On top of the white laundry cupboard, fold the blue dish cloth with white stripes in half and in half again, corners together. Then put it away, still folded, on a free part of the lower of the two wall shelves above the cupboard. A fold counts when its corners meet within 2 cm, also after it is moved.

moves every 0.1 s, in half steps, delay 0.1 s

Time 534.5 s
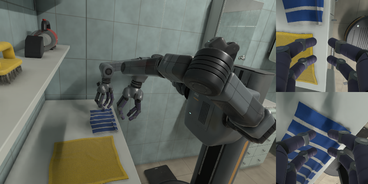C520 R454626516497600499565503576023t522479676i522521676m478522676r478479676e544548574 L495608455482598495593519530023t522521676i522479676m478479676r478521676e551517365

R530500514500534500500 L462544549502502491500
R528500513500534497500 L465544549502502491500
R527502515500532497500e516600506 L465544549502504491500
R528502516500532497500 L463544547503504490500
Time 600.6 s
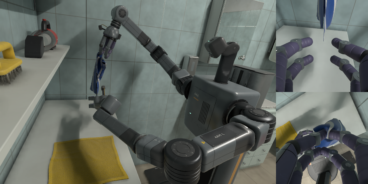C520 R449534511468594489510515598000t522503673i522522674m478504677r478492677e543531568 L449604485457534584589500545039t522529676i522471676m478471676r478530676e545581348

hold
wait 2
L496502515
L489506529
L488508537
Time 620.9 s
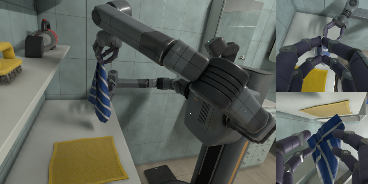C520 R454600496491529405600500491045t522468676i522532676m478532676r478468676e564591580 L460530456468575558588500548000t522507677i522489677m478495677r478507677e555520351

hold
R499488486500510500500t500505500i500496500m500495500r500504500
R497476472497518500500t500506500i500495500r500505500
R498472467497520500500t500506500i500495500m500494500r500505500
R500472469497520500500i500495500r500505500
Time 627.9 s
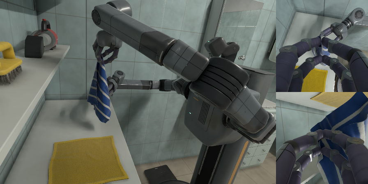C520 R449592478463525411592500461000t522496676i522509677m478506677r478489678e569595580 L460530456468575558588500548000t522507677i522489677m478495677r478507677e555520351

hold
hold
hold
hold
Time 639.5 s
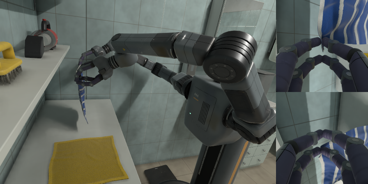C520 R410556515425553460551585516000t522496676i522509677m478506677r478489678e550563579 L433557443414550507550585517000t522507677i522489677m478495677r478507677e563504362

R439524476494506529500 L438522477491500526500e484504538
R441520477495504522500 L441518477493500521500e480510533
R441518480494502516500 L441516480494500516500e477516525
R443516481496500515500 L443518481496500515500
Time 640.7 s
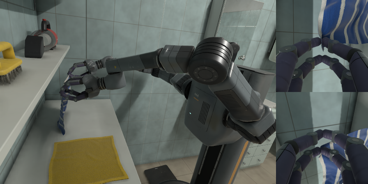C520 R396572511415534461533594511000t522496676i522509677m478506677r478489678e549564579 L419573438406533504533594511000t522507677i522489677m478495677r478507677e556509371

R554548516506500484500 L553546518500496487500
R556548517506498484500 L557548519499494489500e505492512
R554548519505498481500 L559550520502494488500e504492514
R553550518505500481500 L557550519502496488500
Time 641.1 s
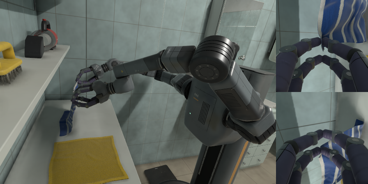C520 R408583514419545463543589514000t522496676i522509677m478506677r478489678e557573581 L431583441409541502540591512000t522507677i522489677m478495677r478507677e557508372

R554550516507500482500 L556550517500496487500
R554550516505500481500 L556552517500494487500
R553550518505500481500e535520505 L557550519500494487500
R553550518507500482500e533516504 L557550519500496487500
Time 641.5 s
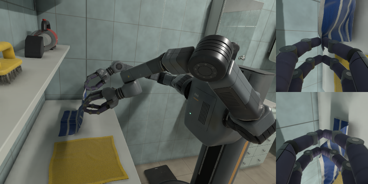C520 R422596519427558465556581518000t522496676i522509677m478506677r478489678e564581582 L445596446413550499549586515000t522507677i522489677m478495677r478507677e556508374

R554552516507498482500e532518503 L557550519499496489500
R554550516505498481500 L557552519502496488500
R554550519505500481500e528528497 L557552519502494488500
R553548518505500481500e524534494 L556550517500494487500
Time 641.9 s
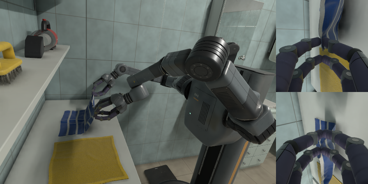C520 R434608524435569468566572522000t522496676i522509677m478506677r478489678e572585583 L458608450418557496555581518000t522507677i522489677m478495677r478507677e555509377

R554550516505500481500 L556550517500496487500
R554550516507500482500 L556550517499496489500
R554550516507500482500 L557550519500496487500
R553550518507500479500e524524494 L557550519500494487500
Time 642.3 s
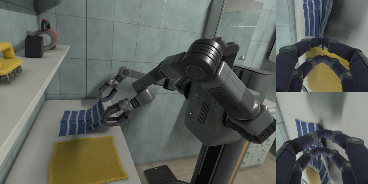C520 R447619527445578471575562525000t522496676i522509677m478506677r478489678e579592582 L471619454423564493562576519000t522507677i522489677m478495677r478507677e553511381

R552548519508500478500e516524493 L556548517500494487500
R543538514508500475500 L547540515500496487500
R535530511509500474500 L538528511500496487500
R529524509510498469500 L534522510500496487500
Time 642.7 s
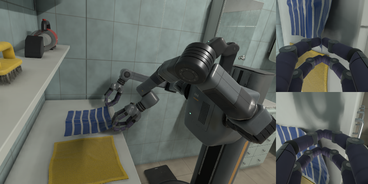C520 R458629532459588476584547527000t522496676i522509677m478506677r478489678e583595581 L482629458430571491568570522000t522507677i522489677m478495677r478507677e550514385

R526520509511498468500 L531520510500496487500
R516510506507500479500 L518512507500496490500
hold
hold
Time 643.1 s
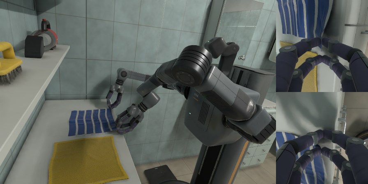C520 R463633533475595481591530530000t522496676i522509677m478506677r478489678e577589583 L488633460436576489573564525000t522507677i522489677m478495677r478507677e548517386

L501498498
L501500498
hold
hold
R498500499 L500500497e505494504
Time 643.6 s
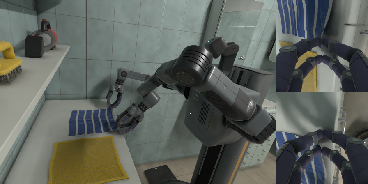C520 R463633533475595481591530530000t522496676i522509677m478506677r478489678e577589583 L488633460436576489573564525000t522507677i522489677m478495677r478507677e548517386

hold
hold
hold
hold
hold
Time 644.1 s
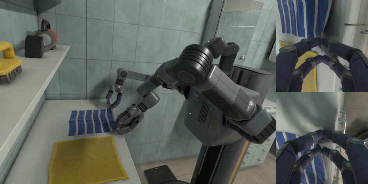C520 R462633533475595481591530530000t522496676i522509677m478506677r478489678e577589583 L488633459436576489573564525000t522507677i522489677m478495677r478507677e549516386

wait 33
R500498500t500526484i500463477m500463476r500539476 L500498500t500472484i500540476m500537476r500464477
R500496500t500514491i500476486m500477486r500526485 L500496500t500484490i500527485m500523485r500477486
R500492500t500490498i500502496m500504496r500500495 L501492498t500507497i500500495m500496496r500503496
R501488498t500480499i500521499m500524499r500481498 L503488500t500523498i500481498m500476499r500523499
R506472499t500476501i500524501m500527501r500477500 L515476504t500525500i500476500m500474501r500524501
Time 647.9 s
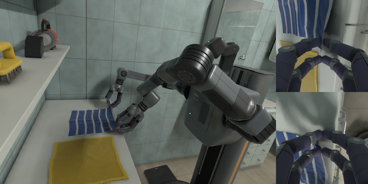C520 R462632533475595481591530530000t522491675i522509674m478508674r478488675e576589583 L488632459436576489573564525002t522511675i522490674m478492674r478509674e549516386

R508456499501500498500t500481501m500523502r500479501 L521462509500500497500m500479502
R499452486505500494500m500509501r500491501 L504458511502500488500t500506501i500491501
R486458470508500491500m500502500r500498500 L477460512504500480500t499500500i500498500
R473472457510500488500r500501500 L451470509505498473500t500499500
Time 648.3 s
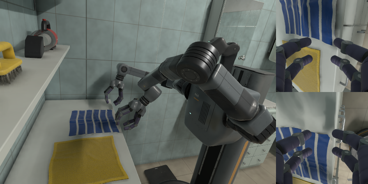C520 R463623531477596483591527531044t522468676i522531676m478533676r478467676e573587583 L490624462441580490576560525047t522533676i522468676m478468676r478531676e551514383

R467480452510502485500 L440478510506498468500t500499500r500501500
R467482452510502485500 L437480513505498465500
R467482452510500488500 L439478511506498468500
R468482450510500488500 L439478511507498470500
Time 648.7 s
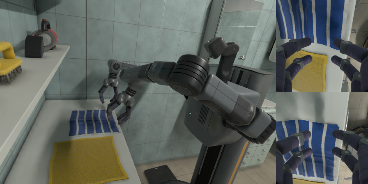C520 R456618521488599491594514531044t522468676i522532676m478533676r478468676e557572581 L477619464462592492588538528045t522532676i522468676m478468676r478532676e545523378

R471484450510500488500 L439480511506498468500
R470484452510500488500 L440482510504498470500
R470484457507502488500 L444482511505498473500
R482488472505500494500 L464488506504500483500
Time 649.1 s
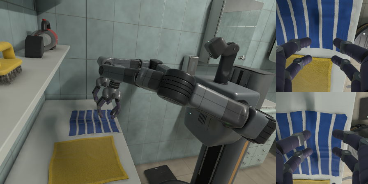C520 R450615511498600499595502532044t522468676i522532676m478533676r478468676e540555573 L465615467486599495594515531045t522532676i522468676m478468676r478532676e539536384

R495496491501500498500 L486494501
R503498500500500500500
hold
L500500500
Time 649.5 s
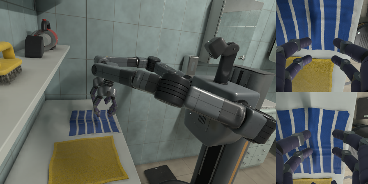C520 R448614509500600501595500532044t522468676i522532676m478533676r478468676e535551569 L462614468491600497595509531045t522532676i522468676m478468676r478532676e537541390

hold
hold
L500500500
hold
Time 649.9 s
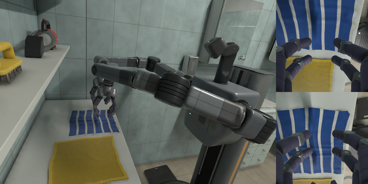C520 R448614509500600501595500532044t522468676i522532676m478533676r478468676e535551569 L462614467491600497595510531045t522532676i522468676m478468676r478532676e537540389

hold
hold
R508530512 L513528497501498496500
R519558524 L526558493504498493500
R521570528 L529570493505500491500
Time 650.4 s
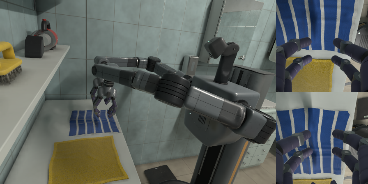C520 R449616510500600501595500532044t522468676i522532676m478533676r478468676e536552570 L463616467492600497595508531045t522532676i522468676m478468676r478532676e537541389

R519566524 L526566490503500490500
R513556516e517510511 L519556493502498491500
R508544509 L511544496
R503534503 L506536499501500498500
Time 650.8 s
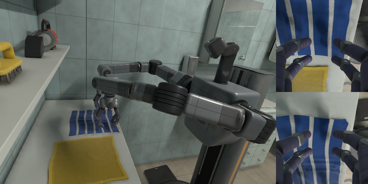C520 R453629515500600501595500532044t522468676i522532676m478533676r478468676e540557574 L469629466498600499595502532045t522532676i522468676m478468676r478532676e535548385

R503530500498502499500 L501530498
R500516500 L498516499
R502504501500500500500 L500504500
hold
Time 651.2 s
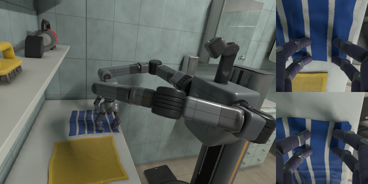C520 R453636515501600500595500531045t522468676i522532676m478533676r478468676e540557574 L469637466500600500595500532045t522532676i522468676m478468676r478532676e535551384

hold
L503502500
R510504503i500501500 L510504503
R522504508 L521504507
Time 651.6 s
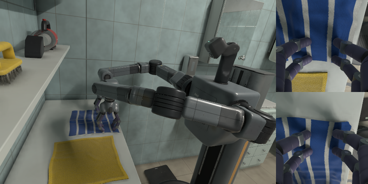C520 R453636515500600500595500531044t522468676i522532676m478532676r478468676e540557574 L470637466500600500595500532045t522532676i522468676m478468676r478532676e535551384

R528504510 L529504509
R528504510 L531504510
R529506509i500502501r500500501 L528506510r500502501
R526506509i500503501 L525506508m500501500
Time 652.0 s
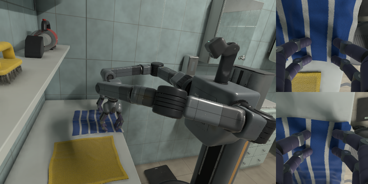C520 R459637517500600500595500531044t522468676i522531675m478532676r478468676e545562577 L475637467499600500595501532045t522532676i522468676m478467676r478531676e535549383

R518506507 L516506506
Lr500503501
Ri500503501 L502506501t500501500
R500506500 Lr500504501
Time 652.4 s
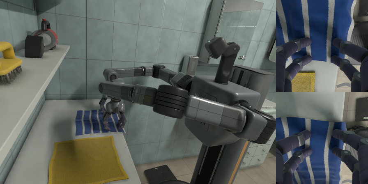C520 R462636518500600500595500531044t522468676i522531676m478532676r478467676e549566579 L478637468499600500595501532045t522532676i522468676m478467676r478531676e535549382

Ri500503501m500501501r500501500
R502502501500500500500r500501500 L502502501
R503482503497500510500i500503501 L500482500r500504501
R506462505493500521500r500501500 L496462499m500501500
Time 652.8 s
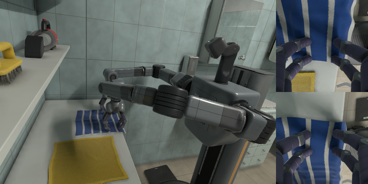C520 R462636518500600500595500531045t522468676i522532676m478532676r478467676e549566579 L478637469500600500595500532045t522532676i522468676m478468676r478532676e535549382

R512464507491500526500i500500499m500500499 L490462497r500500499
R516480508491498529500i500498499 L485478496r500498499
R515492510491498529500 L479492493
R514494511490500531500e588582495 L476496491r500499500
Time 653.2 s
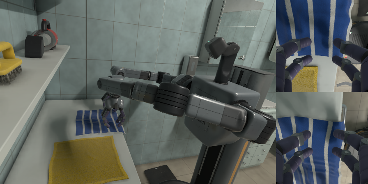C520 R464630519481598493593520531046t522468676i522533676m478532676r478468676e563582582 L476630468500600500595500532045t522533676i522468676m478468676r478533676e536547382

R517494511490502531500 L478496492m500499500
R518492510490500531500 L481494492
R517492511490500531500 L479492493
R515496513490500531500 L478492492
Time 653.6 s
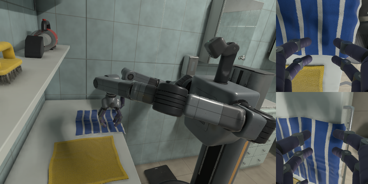C520 R466628522459590486585544529045t522468676i522533676m478532676r478468676e583600579 L471629466500600500595500532045t522533676i522468676m478468676r478533676e535547383

R515496510490500531500r500499500 L478494492
R515494510490500531500 L478494492500500500500
R517496511489500529500 L479494493
R514496511490500528500 L479494493
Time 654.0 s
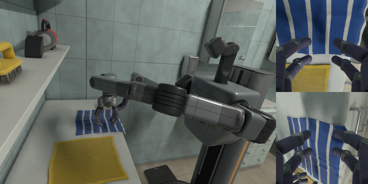C520 R469627524439576479572565525045t522468676i522533676m478532676r478468676e603613570 L466628465500600500595500532045t522533676i522468676m478467676r478533676e535548385

R508498506496500517500 L488498495
hold
R500500500
hold
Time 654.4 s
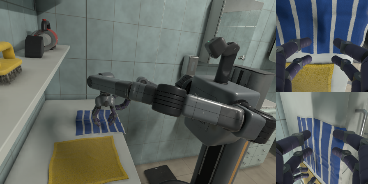C520 R470626525429567476563575522045t522468676i522532676m478532676r478467676e614619562 L464627464500600500595500532045t522533676i522468676m478467676r478533676e535549386

hold
hold
R501500498 L502498501
L502498501
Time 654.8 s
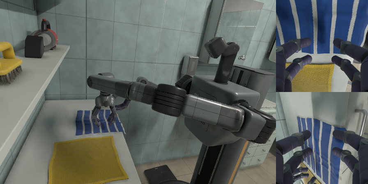C520 R471626526429567476563575522045t522468676i522532676m478533676r478467676e614619562 L464627464500600500595500532045t522533676i522468676m478467676r478533676e535549386

hold
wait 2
R482498485504500485500e437504523 L505496494501502498500
R460496472509500471500e372500542 L509492489
R452494470510500466500e357474553 L506492489500500500500
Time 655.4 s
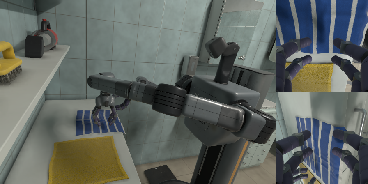C520 R470626524432570477566572522045t522468676i522533676m478533676r478467676e609619563 L464626464500600500595500531045t522533676i522468676m478467676r478533676e535549386

R458494473510500469500 L506492489
R465494473511500471500 L511492493
R466494475510500472500 L511490493
R465496476509500474500 L508492491
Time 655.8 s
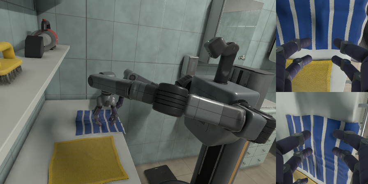C520 R460625518451586483581552527045t522468676i522532676m478533676r478467676e580609575 L466625462500600500595500531045t522533676i522468676m478467676r478533676e536547382

R468496479506500477500 L505494491
R473496480507500479500 L506496492
R474498481505500481500 L508494494
R475498480506500484500 L507494495
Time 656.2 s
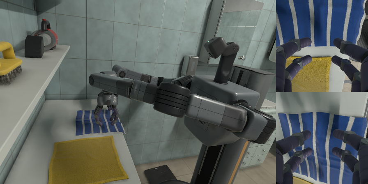C520 R454625514468594489589534530045t522468676i522532676m478533676r478467676e560588579 L467623460500600500595500531045t522533676i522468676m478467676r478533676e536546380

R477500481503498487500 L504498495
R479502485503500490500 L503498497
R477504487502500491500e461388475 L501498498
R476502485502500491500e463392467 L503498500
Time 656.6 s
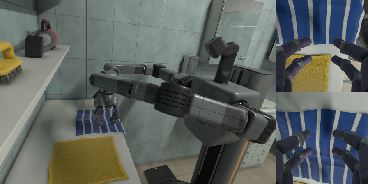C520 R449625510479598493593522531045t522468676i522532676m478533676r478467676e548562578 L468623459500600500595500532045t522533676i522468676m478467676r478533676e536545378

R476502482502500491500 L503498497
R471506476502500488500
R459510468502500488500
R451514462503498487500
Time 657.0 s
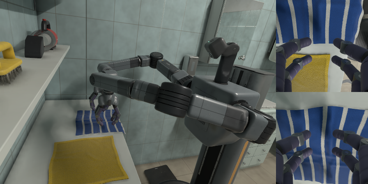C520 R445626507486599496594515531045t522468676i522532676m478533676r478467676e538541568 L469622459500600500595500531045t522533676i522468676m478467676r478533676e537545378

R451520462503498487500
R454528465505500488500
R466532472502500491500
R483534486
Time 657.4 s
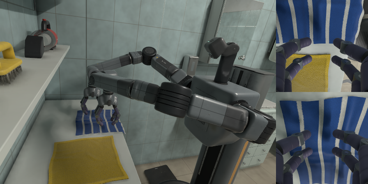C520 R433631498498600499595502531045t522468676i522532676m478533676r478467676e522534551 L469622459500600500595500531045t522533676i522468676m478467676r478533676e537545378

R496528499
hold
R503502503
hold
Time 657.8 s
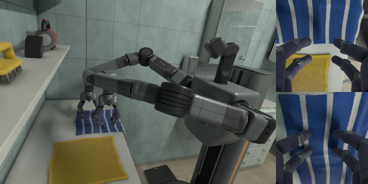C520 R431636496500600499595500531045t522468676i522532676m478533676r478468676e518535547 L469622459500600500595500531045t522533676i522468676m478467676r478533676e537545378

R500502500
hold
hold
R493502496
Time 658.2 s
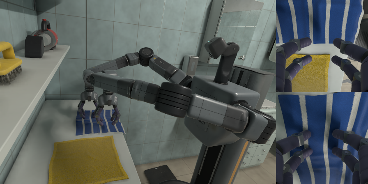C520 R431637497500600499595501531045t522468676i522532675m478532676r478468676e518535547 L469622459500600500595500531045t522533676i522468676m478467676r478533676e537545378

R484504494i500501501
R479504493
R479504493i500500501
R479504493500500500500
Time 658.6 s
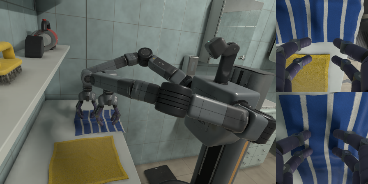C520 R428636496500600499595500531046t522468676i522533676m478533676r478468676e516536545 L469622459500600500595500531045t522533676i522468676m478467676r478533676e537545378

R481504495
R479506493i500498500
R479506493
R478504495
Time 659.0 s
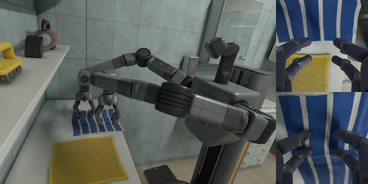C520 R424636494501600500595500531046t522468676i522533676m478533676r478468676e513536541 L469622459500600500595500531045t522533676i522468676m478467676r478533676e537545378

R479504493
R485504496i500498500
hold
hold
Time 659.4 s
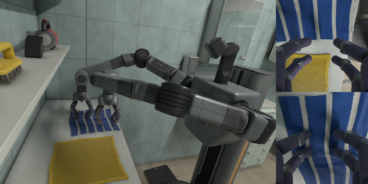C520 R420637493500600500595500531045t522468676i522533676m478533676r478468676e511538537 L469622459500600500595500531045t522533676i522468676m478467676r478533676e537545378

hold
hold
R508476506
R520454517
R539450532i500501500
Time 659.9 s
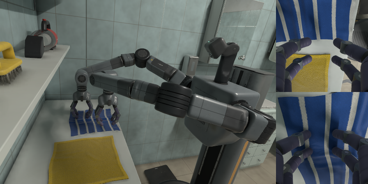C520 R421635493500600500595500531044t522468676i522531676m478533676r478468676e512537538 L469622459500600500595500531045t522533676i522468676m478467676r478533676e537545378

R557462547i500501500
R563468552
R565472554501500498500
R563472555
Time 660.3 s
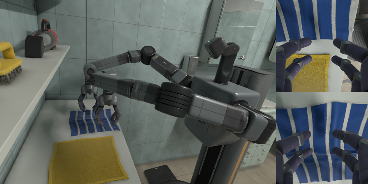C520 R432626503499600499595501531045t522468676i522532676m478533676r478468676e523532551 L469622459500600500595500531045t522533676i522468676m478467676r478533676e537545378

R559472548501500498500e557522563
R537482531
hold
hold
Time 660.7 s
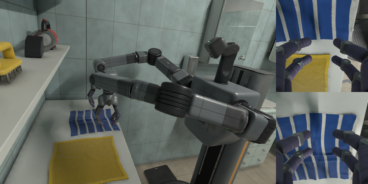C520 R443620512498600499595502532045t522468676i522532676m478533676r478468676e535536564 L469622459500600500595500531045t522533676i522468676m478467676r478533676e536545378

hold
R486512499501502498500t500495500i500505500m500504500r500496500 L478510508500496500500t500505500i500495500m500496500r500505500
R473524498t500494500i500506500m500505500r500495500 L458518520500494500500i500494500m500495500
R466530498501504498500 L448526522500492500500
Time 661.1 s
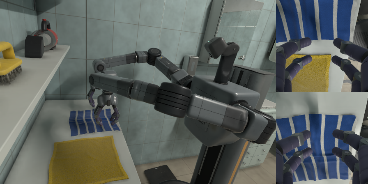C520 R443621512500600500595500531045t522468676i522532676m478533676r478468676e533535563 L468622459500600500595500532046t522533676i522468676m478467676r478533676e536546380

R464530499 L447528521499492502500i500498500
R467528496500504500500 L451526519500492503500
R471528497r500499500 L455524517500492503500
R480530499500502503500 L466526513
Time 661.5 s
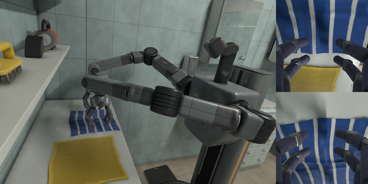C520 R434628512501600501596499528056t522462676i522538676m478537676r478463676e526535556 L455629464501600500592499538056t522537676i522462676m478463676r478537676e535554394

R487532500499502502500 L480530509
R494530501500502500500 L492532504499498502500
R498526499 L497528500
R501514498 L501516498502500501500
